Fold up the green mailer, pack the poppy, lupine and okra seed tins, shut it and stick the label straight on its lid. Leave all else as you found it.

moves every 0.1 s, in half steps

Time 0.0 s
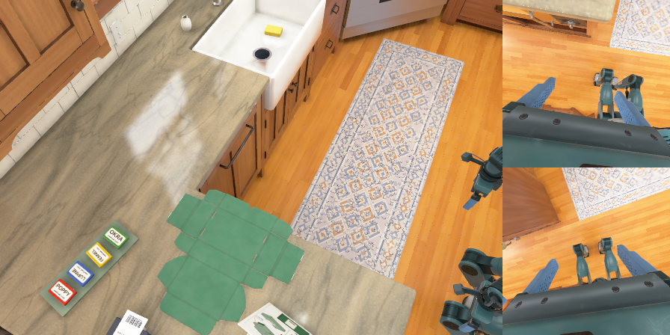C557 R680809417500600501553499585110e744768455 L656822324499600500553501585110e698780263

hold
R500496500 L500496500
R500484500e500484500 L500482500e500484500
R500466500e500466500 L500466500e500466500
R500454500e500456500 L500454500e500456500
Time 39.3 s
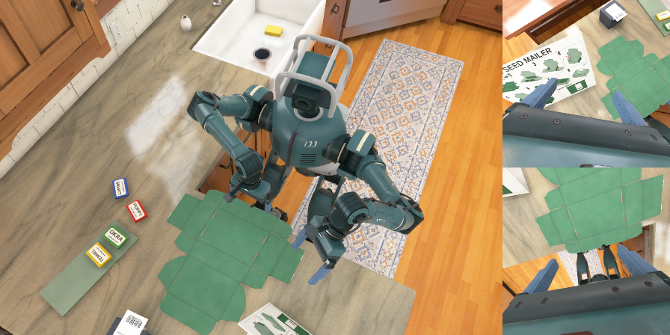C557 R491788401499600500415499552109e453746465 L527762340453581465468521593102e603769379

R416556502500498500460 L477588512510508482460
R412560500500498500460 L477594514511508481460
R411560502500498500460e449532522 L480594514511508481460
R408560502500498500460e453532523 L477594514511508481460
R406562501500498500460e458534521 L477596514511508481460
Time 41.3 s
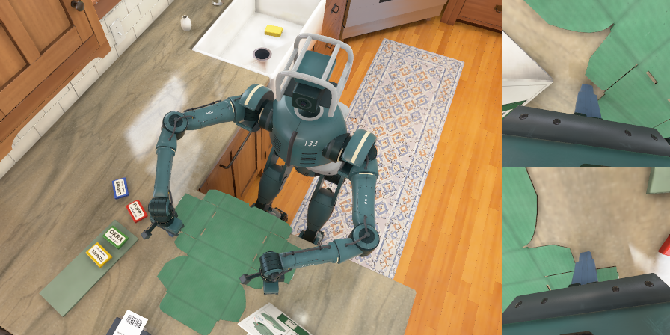C557 R418849401500600500412500547000e424782474 L507850352500600499496501600000e579799373

hold
hold
R512512492 L485510508
R523508486 L474506515
R526506485 L474504515
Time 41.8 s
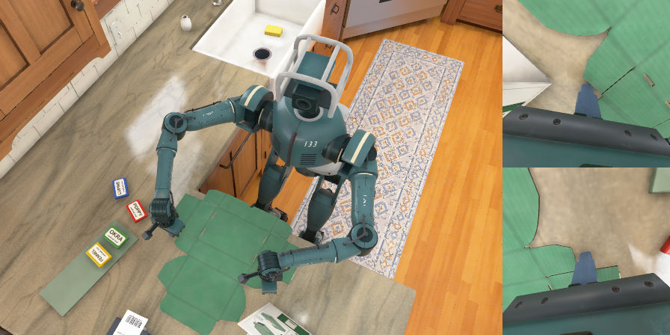C557 R419849400499600500412499547000e424782474 L505850353501600499496501600000e577799373

R515506492 L486502507
L492496503
L492490503
L490480505
L489470506
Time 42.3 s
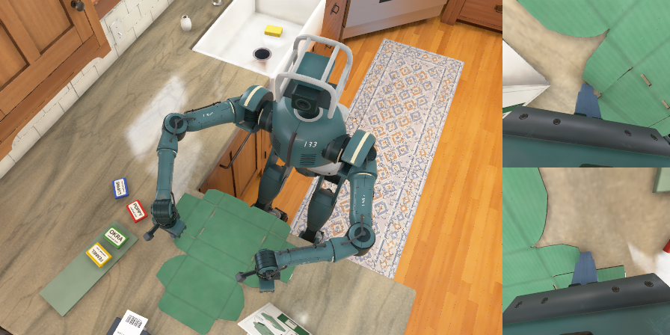C557 R420849400499600501412499547000e424782473 L504848353501600499496501600000e576798373

L484464510
L480460511
L473462513
L467466516500502503500
L464482519502510501500
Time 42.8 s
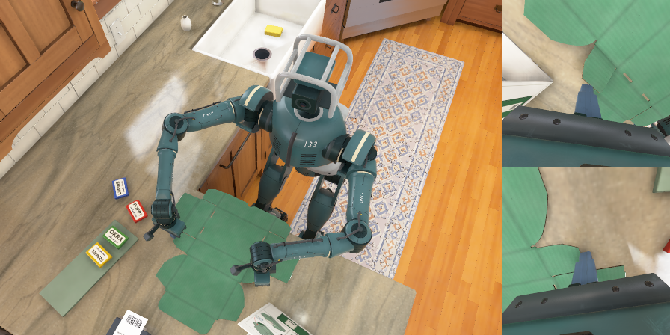C557 R420849400499600501412499547000e424782473 L500838356501600499496501600000e571793374

L460496521503518503500
L456506523503524503500
L459502520500528503500
L458502521502532507500
L456508523505532515500e483504504
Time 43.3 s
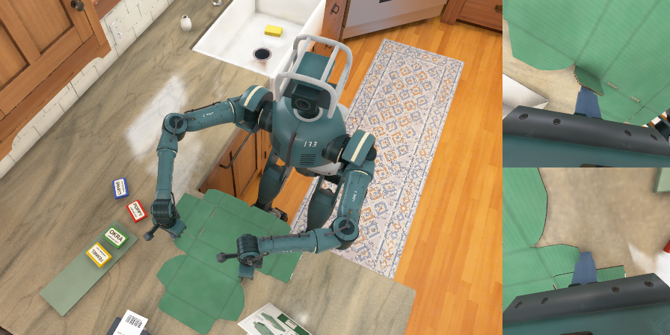C557 R420849400499600500412499547000e424782473 L489838362499600501520499598000e562793377

L456518523508530518500
L460528521506528518500
R508504497 L469534518504526517500
L477534512504524514500
L486534507502514510500
